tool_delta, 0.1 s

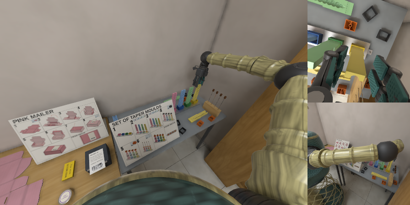R 401 498 808, 0 100 0, 89 0 46, 51. Base. Camera 721, 0 67 74, 100 0 0

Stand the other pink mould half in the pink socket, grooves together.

R528482510500500505500 B500500500
